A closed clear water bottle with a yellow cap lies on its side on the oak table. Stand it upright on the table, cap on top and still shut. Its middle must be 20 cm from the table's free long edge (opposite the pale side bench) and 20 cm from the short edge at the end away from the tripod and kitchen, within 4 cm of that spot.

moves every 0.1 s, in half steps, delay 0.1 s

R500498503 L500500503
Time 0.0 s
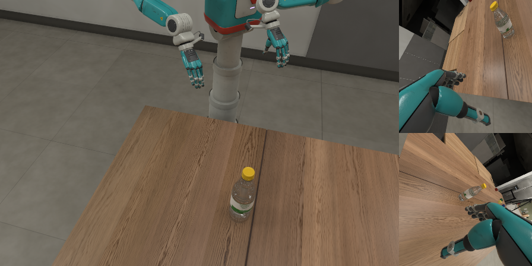C547 R499644443500600500550500413064t510492581i514569582m503570583r492570580l481569568e454599497 L559633453500600500450500587063t510508581i514431582m503430583r492430580l481431568e600587480

Rt500499500i500502500
Rt500495498i500507497m500504498r500502499
Rt499489494i500513493m500510495r500507496l500504498 L501498504
Rt499486491i500515490m500512493r500512493l499508494
Rt500488491i500512491m500512492r500513492l498513489
Ri500509492m500510493l499510490
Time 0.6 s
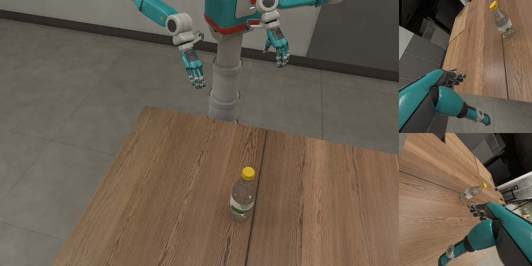C547 R499644443500600500550500413064t509482576i514579577m503578578r492577577l481571566e454599497 L559633453500600500450500587063t510508581i514431582m503430583r492430580l481431568e600587480

Ri500506494m500506495r500507494
Rt500499498
Rt500499499l499502497
R504500499500502497500i500502497
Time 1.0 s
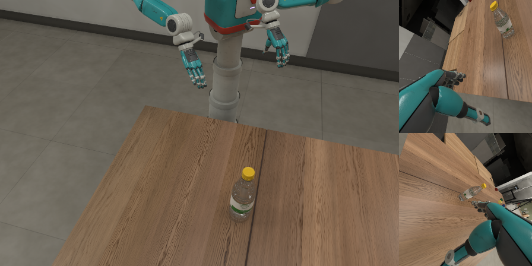C547 R499644443500600500550500413064t510476570i514587572m502588571r492587569l481580558e454599497 L559633453500600500450500587063t510508581i514431582m503430583r492430580l481431568e600587480

R510500487499504490500i500502497e509520494
R519498473499508482500l499502497e516532490
R525494462499512473500e516534479
R529492455499512467500
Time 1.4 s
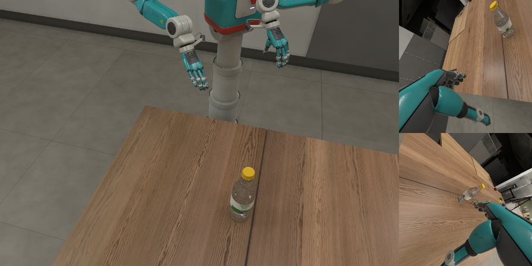C547 R501644440507600500547497412064t510475570i514587572m502588571r492588568l480581557e456603496 L559633453500600500450500587063t510508581i514431582m503430583r492430580l481431568e600586480

R530492451498514466500l499502497
R529490449498516466500i500501498
R526486449499514465500i500501498
R525482451499514465500i500501498
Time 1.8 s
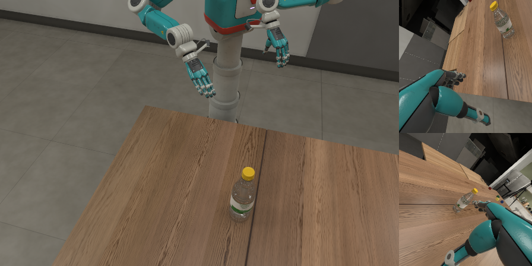C547 R508643429531595498535486408064t510475570i513587572m502588571r492588568l480581556e459609489 L559633453500600500450500587063t510508581i514431582m503430583r492430580l481431568e600587480

R523478452499514465500i501502497
R523476455498516466500i501502497
R520476452498516466500
R518478449499514465500i500502497
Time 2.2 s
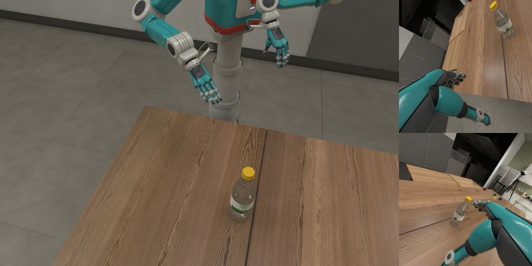C547 R514638418554584493521479405064t510475570i514587572m502588571r492588568l479582556e463614483 L559633453500600500450500587063t510508581i514431582m503430583r492430580l481431568e600587480

R515478449499514465500
R512476449498516466500
R508476448498516466500i500502498
R506476449499514465500
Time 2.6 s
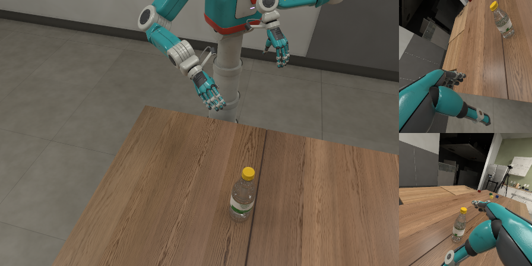C547 R518633406573567486504475403064t510475570i514587572m502588571r492588568l479582555e468617476 L559633453500600500450500587063t510508581i514431582m503430583r492430580l481431568e600587480

R503476449499514465500l500501499
R502476448498516466500
R499476448498516466500
R498476449499514465500
